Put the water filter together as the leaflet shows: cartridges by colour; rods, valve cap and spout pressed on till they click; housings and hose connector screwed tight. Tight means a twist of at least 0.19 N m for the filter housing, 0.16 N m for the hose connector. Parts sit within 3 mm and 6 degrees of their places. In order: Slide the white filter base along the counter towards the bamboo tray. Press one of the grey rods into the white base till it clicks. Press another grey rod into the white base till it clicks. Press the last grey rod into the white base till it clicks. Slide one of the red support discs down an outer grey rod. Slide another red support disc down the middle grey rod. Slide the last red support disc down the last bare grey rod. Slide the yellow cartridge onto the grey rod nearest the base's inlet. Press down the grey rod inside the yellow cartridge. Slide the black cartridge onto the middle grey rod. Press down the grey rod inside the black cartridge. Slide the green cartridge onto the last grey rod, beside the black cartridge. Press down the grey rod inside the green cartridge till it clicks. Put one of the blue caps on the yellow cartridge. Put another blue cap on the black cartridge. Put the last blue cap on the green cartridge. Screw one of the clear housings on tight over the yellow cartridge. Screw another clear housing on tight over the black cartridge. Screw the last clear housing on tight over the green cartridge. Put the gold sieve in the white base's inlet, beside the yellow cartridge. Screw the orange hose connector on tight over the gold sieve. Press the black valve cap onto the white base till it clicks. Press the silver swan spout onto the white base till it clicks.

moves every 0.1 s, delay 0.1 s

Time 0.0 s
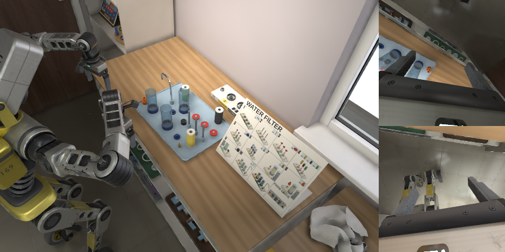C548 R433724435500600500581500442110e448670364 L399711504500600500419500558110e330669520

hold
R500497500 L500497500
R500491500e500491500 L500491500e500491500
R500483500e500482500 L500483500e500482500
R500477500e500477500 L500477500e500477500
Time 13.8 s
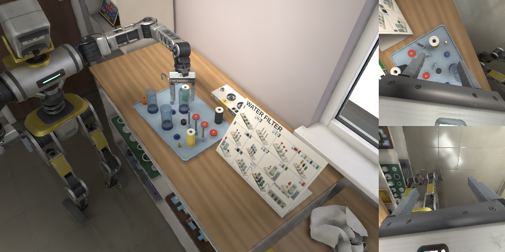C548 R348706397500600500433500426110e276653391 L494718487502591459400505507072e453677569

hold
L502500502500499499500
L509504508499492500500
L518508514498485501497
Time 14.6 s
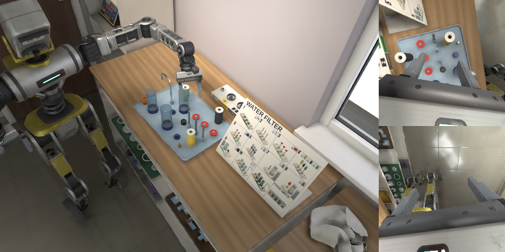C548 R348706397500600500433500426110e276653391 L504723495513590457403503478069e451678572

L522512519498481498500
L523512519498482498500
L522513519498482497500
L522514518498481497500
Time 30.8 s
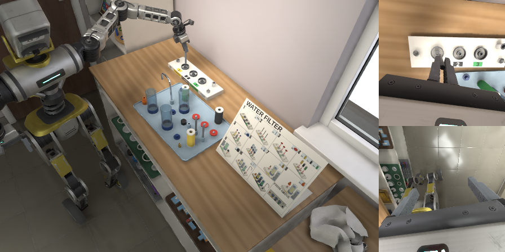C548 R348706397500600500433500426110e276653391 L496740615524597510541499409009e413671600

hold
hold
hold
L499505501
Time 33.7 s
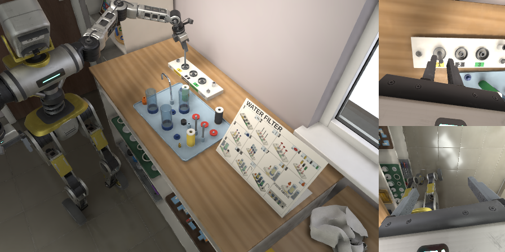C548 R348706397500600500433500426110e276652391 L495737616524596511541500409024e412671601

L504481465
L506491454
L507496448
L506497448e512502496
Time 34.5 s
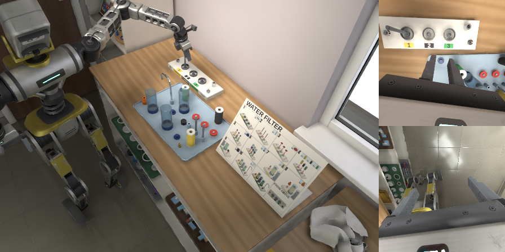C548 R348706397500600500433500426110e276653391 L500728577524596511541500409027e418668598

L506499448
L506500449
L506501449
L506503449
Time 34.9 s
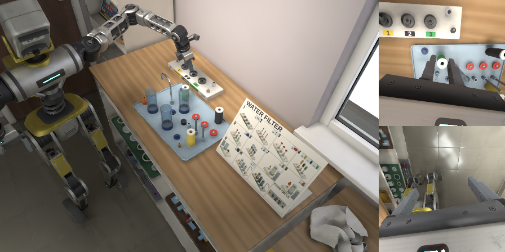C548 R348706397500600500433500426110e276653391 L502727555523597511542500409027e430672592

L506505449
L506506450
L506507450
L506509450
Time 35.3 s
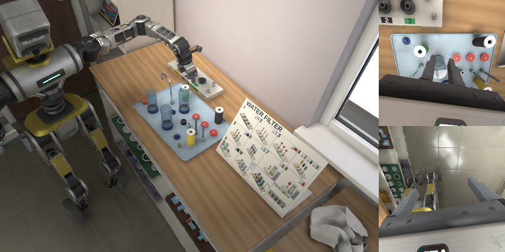C548 R348706397500600500433500426110e276653391 L505729533523597511541500409027e443681582

L506510450e525519464
L505511450e522515463
L505513450
L506515451
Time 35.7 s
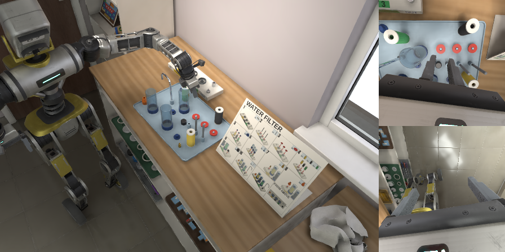C548 R348706397500600500433500426110e276653391 L507734511523597511542500409027e454689567

L506515453
L505514457
L503510467
L502507479
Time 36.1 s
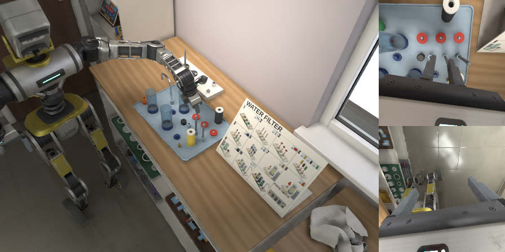C548 R348706397500600500433500426110e276653391 L509740491523597511541501409027e460695549

L501503490
L501501497
hold
hold
L500513500
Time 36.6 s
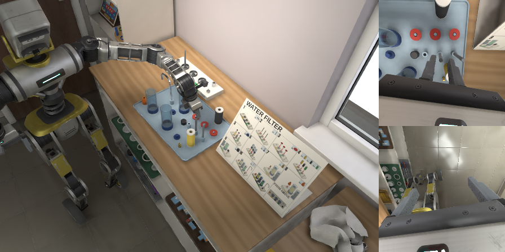C548 R348706397500600500433500426110e276653391 L510742487523597511541500409027e461697543

L500525500
L499528500
L500523500
R500500500 L500515500
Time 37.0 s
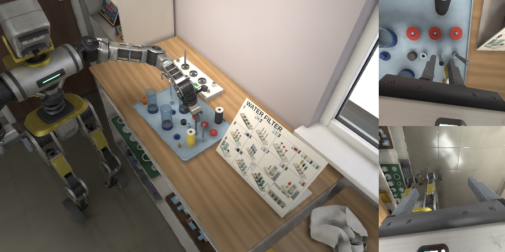C548 R348706397500600500433500426110e276653391 L510750487523597511541500409027e460700543

L500507500
hold
hold
L500500500500500500473
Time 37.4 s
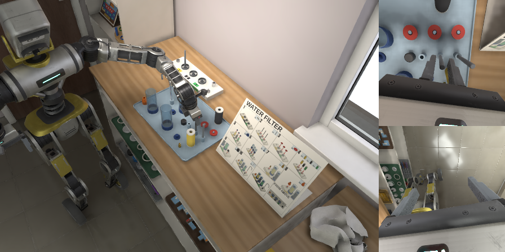C548 R348706397500600500433500426110e276653391 L510754487523597511541500409027e460701543

hold
hold
hold
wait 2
L500493500
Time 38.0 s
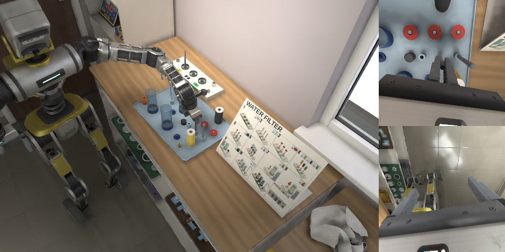C548 R348706397500600500433500426110e276653391 L510754487523597511541500409009e460701543

L500486500
L500480500
L500477502
L500473511
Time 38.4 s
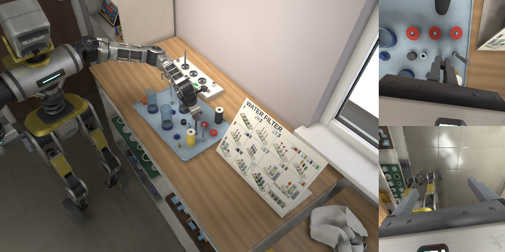C548 R348706397500600500433500426110e276653391 L510747487524597511541500409009e460699543

L499474523
L499483538
L499495549
L499500554
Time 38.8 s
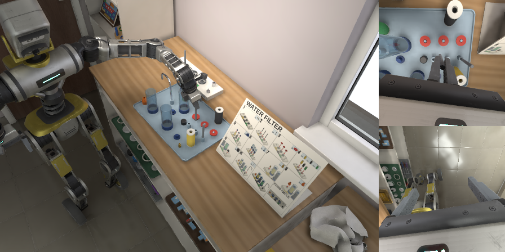C548 R348706397500600500433500426110e276653391 L509739499524597511541500409009e459695552

L499500555
L499499554
L499500554
L499500554
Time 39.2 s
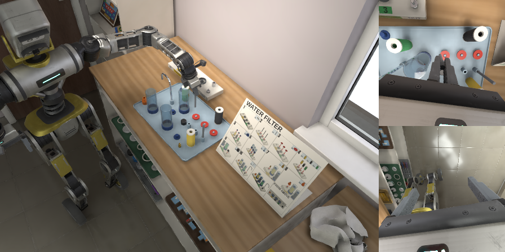C548 R348706397500600500433500426110e276653391 L509739523524597511541500409009e451689571

L499500554
L499500554
L499500554
L499499555e475480520
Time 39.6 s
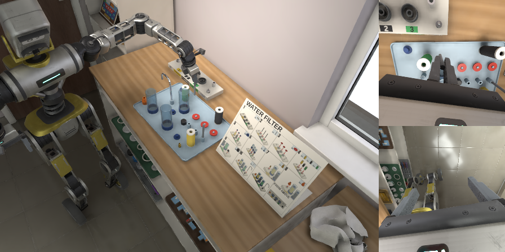C548 R348706397500600500433500426110e276653391 L509739547523597511541500409009e441680584

L499499555e476484517
L499499554e480487513
L499500554
L499500554
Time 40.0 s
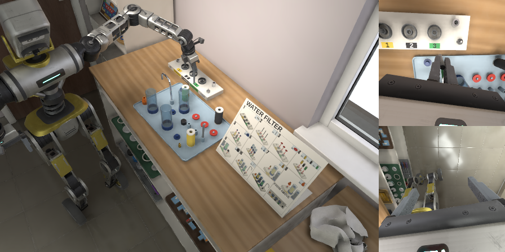C548 R348706397500600500433500426110e276653391 L508739571523597511541500409009e431672592

L498500554
L499500552
L499501546
L499505531
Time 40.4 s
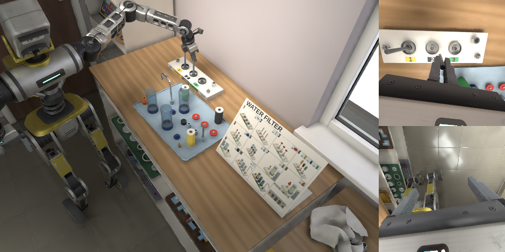C548 R348706397500600500433500426110e276653391 L508739594523597510541500409009e426669594

L500509515
L501507504
L500503501
hold
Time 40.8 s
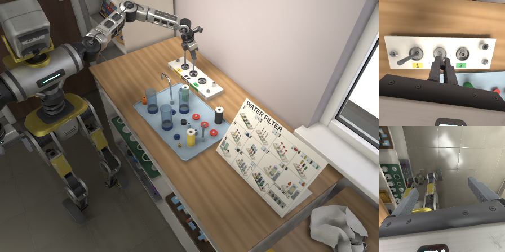C548 R348706397500600500433500426110e276653391 L508741600523597511541500409009e425669595

hold
L500505499
L500510499
L500511500
L500510501
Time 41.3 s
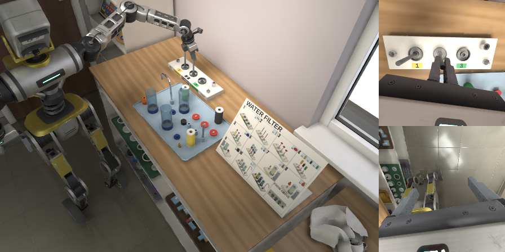C548 R348706397500600500433500426110e276653391 L508744599523597511541500409009e426669594

L500510500
L500511500
L501510500
L501510500
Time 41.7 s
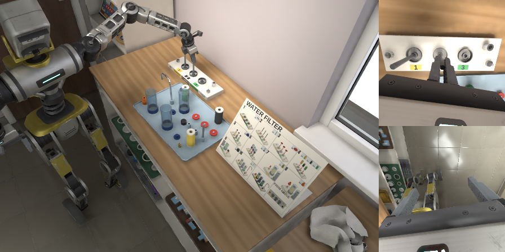C548 R348706397500600500433500426110e276653391 L508747600524597511542500409009e427670594

L500505500500500500500
L499499500
L499497500
Le498503502
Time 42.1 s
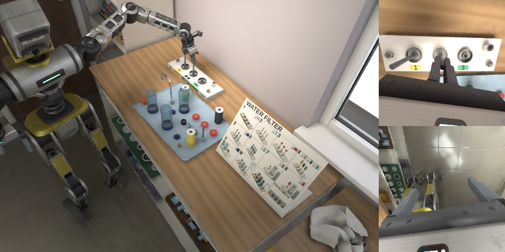C548 R348706397500600500433500426110e276653391 L508747600524597511542500409009e427670594

hold
hold
L499499500
L500501500500500500515
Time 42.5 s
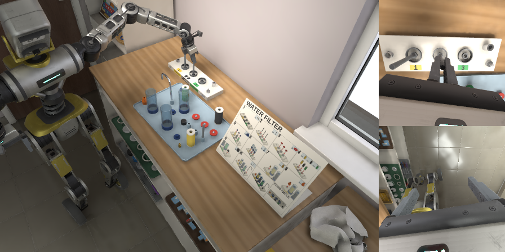C548 R348706397500600500433500426110e276653391 L508747600524597511542500409009e426671594

hold
hold
hold
L500499499
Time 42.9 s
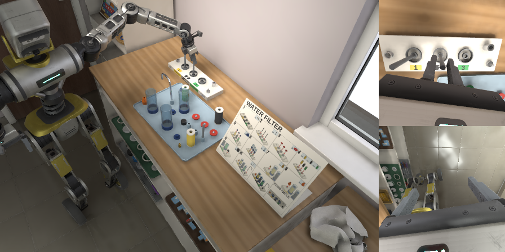C548 R348706397500600500433500426110e276653391 L508748600524597511542500409024e426671594

L500492500
L500484500
L499477500
L500473499
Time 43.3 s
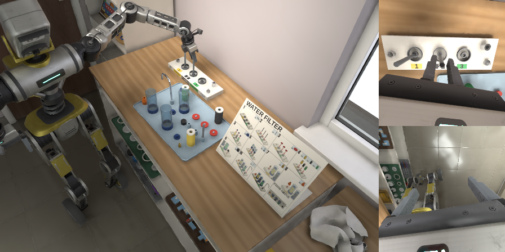C548 R348706397500600500433500426110e276653391 L508743599524597511542500409024e426670595

L501473490
L502476478
L503487464
L504498453
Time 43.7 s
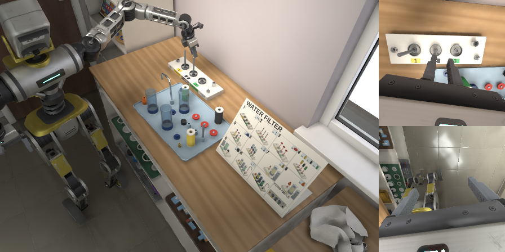C548 R348706397500600500433500426110e276653391 L508732593524596511542500409024e424668595

L505505447
L505506447
L505505447
L505504447
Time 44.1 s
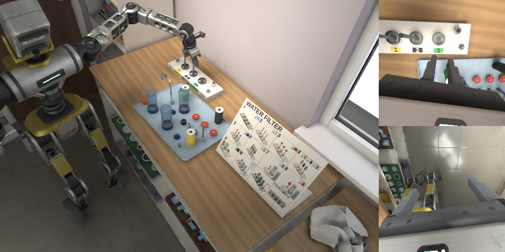C548 R348706397500600500433500426110e276653391 L510734571524597511542500409024e430670592

L505505447
L505505447500500500503
L505505447
L505504447
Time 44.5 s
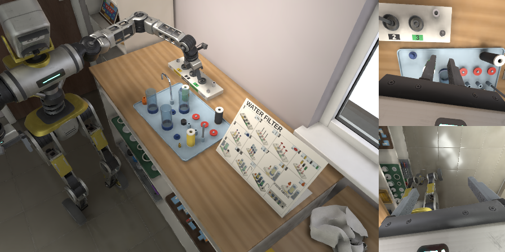C548 R348706397500600500433500426110e276653391 L512736547524597511542500409027e440678585

L504504447
L504505447e523520468
L505505447
L505504447
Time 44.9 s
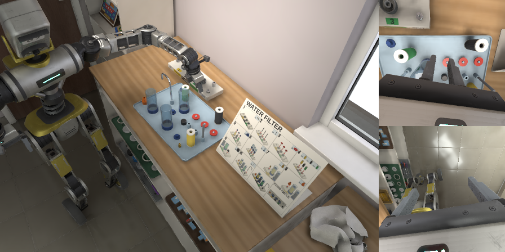C548 R348706397500600500433500426110e276653391 L514738524524597511542500409027e450689573

L505505447
L505505448
L504505448
L504504448
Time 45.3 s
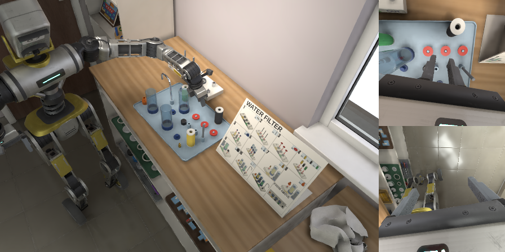C548 R348706397500600500433500426110e276653391 L516740501523597511542500409027e458695554

L505504449
L504504454
L503503465
L502501477
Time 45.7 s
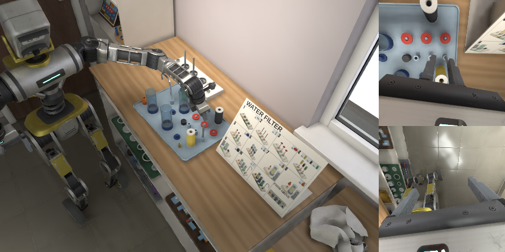C548 R348706397500600500433500426110e276653391 L518741480523597511542501409027e462697534

L501501489
L501500496
hold
L500500500
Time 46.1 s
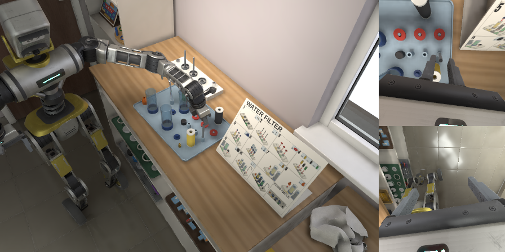C548 R348706397500600500433500426110e276653391 L518741476524597511542500409027e462697527

L500502500
L500513500
L499524500
L499527501
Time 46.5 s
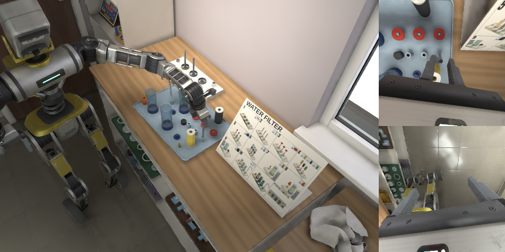C548 R348706397500600500433500426110e276653391 L518745476524597511542500409027e462698527

L500523501
L500515500
L500507499
L500502500
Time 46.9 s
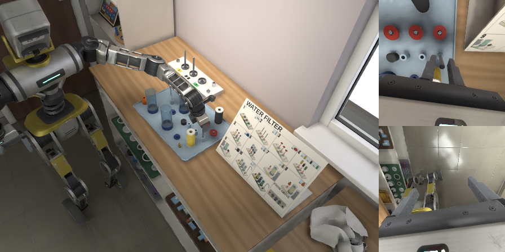C548 R348706397500600500433500426110e276653391 L518753476524597511542500409027e461702527

hold
L500500501500500500473
L500500500
hold
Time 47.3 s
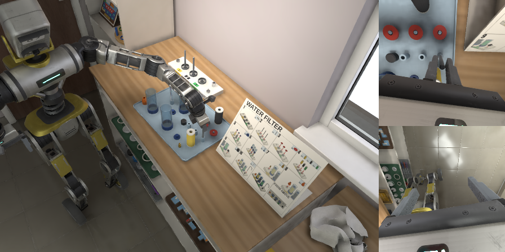C548 R348706397500600500433500426110e276653391 L518754476524597511542500409009e461702527

hold
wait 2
L500493500
L500486500
L500480500
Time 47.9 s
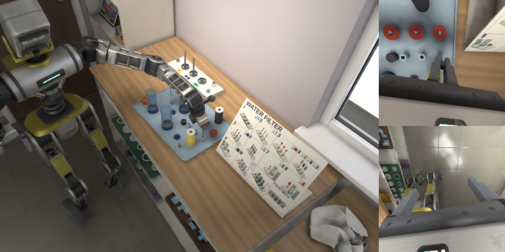C548 R348706397500600500433500426110e276653391 L518753476524597511542500409009e461702527

L500477502
L500474510
L500474521
L501483535
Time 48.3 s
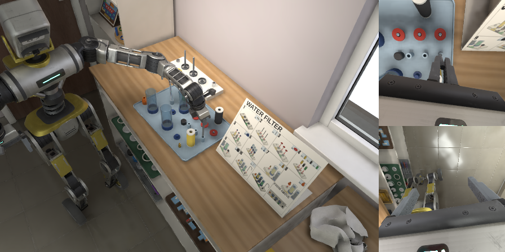C548 R348706397500600500433500426110e276653391 L518743478524596511542500409009e462698529

L501494546
L501500552
L501500552
L501500551
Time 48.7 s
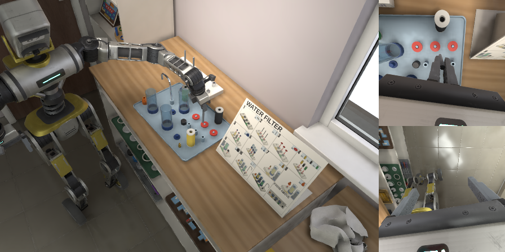C548 R348706397500600500433500426110e276653391 L518739496524596511542500409009e461696546

L501500552
L501500552
L501500552
L501500551
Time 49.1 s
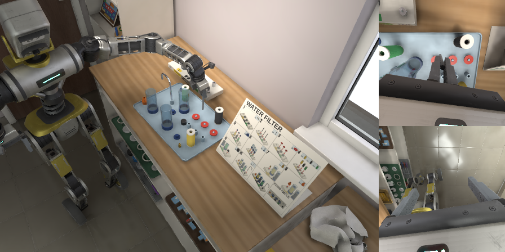C548 R348706397500600500433500426110e276653391 L519739519524596511542500409009e455692564

L501500551
L500499552
L500499552
L501500552
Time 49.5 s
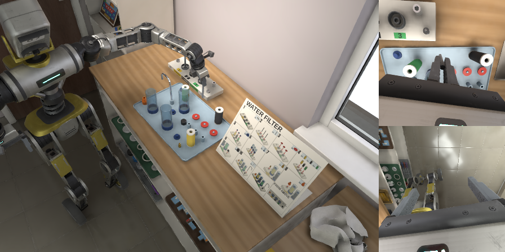C548 R348706397500600500433500426110e276653391 L519739541524597511542500409009e447686577

L501500552
L501499552
L501499551
L501501548
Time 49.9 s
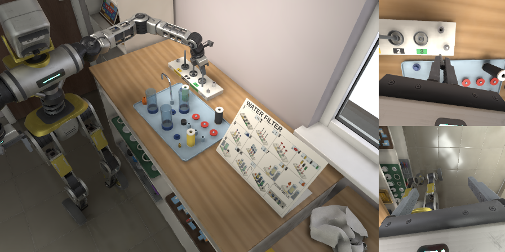C548 R348706397500600500433500426110e276653391 L520738564524597511542500409009e440679585

L501502543
L500506528
L500509513
L500506504
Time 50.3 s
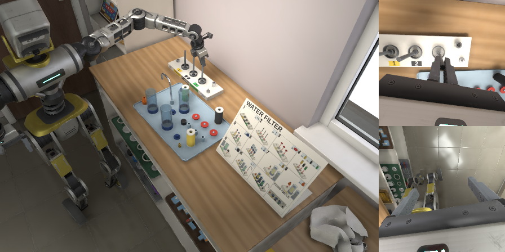C548 R348706397500600500433500426110e276653391 L520740581524597511542500409009e437675588

L500502501
hold
L500500500
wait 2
L500505500
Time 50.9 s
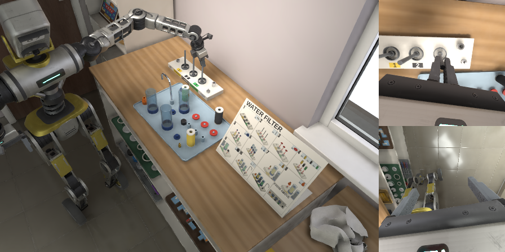C548 R348706397500600500433500426110e276653391 L520741583524597511542500409009e437675587

L500510500
L500512500
L500510500
L500510500
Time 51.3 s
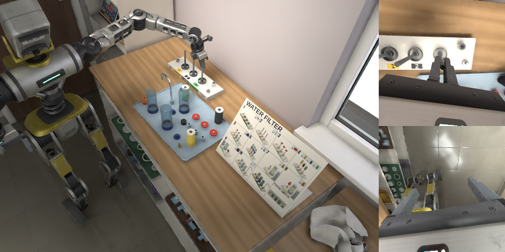C548 R348706397500600500433500426110e276653391 L520745583524597511542500409009e437676587

L501510500
L501510500
L501511500
L500506500
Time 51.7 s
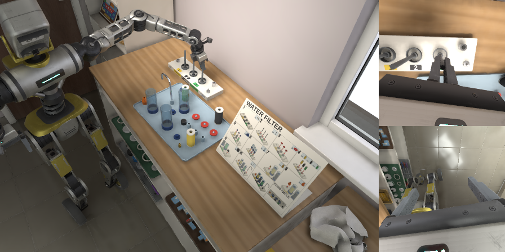C548 R348706397500600500433500426110e276653391 L520747583524596511542500409009e438677587

L499499500
L499498500
hold
hold
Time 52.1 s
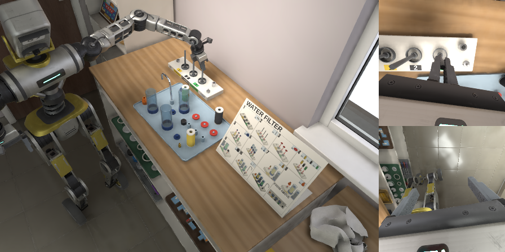C548 R348706397500600500433500426110e276653391 L520747583524596511542500409009e438676587

hold
L499500500
L499501500500500500515
L500502500
hold
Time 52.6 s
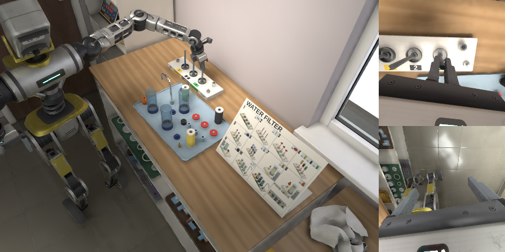C548 R348706397500600500433500426110e276653391 L520747583524596511542500409024e438676587

hold
L500498499
L500492499
L500484500
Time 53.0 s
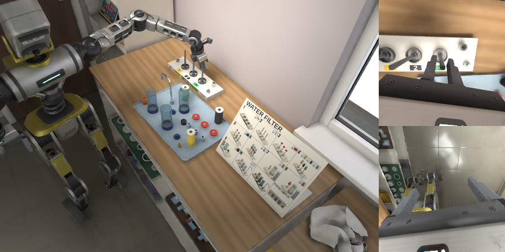C548 R348706397500600500433500426110e276653391 L520748582524596511542500409024e438677587

L500477501
L500474499500501500503
L500475490500502499500e497500503
L500481478500504499504
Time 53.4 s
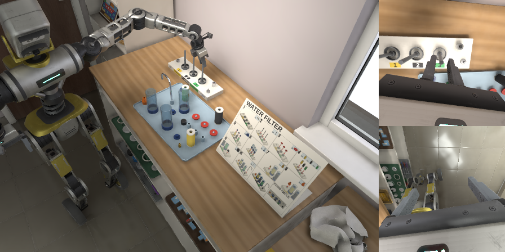C548 R348706397500600500433500426110e276653391 L520739582524596511541500409027e437675588

L501496464501506498500
L501511453501508497505
L501518448500510496500
L501518447500510496505
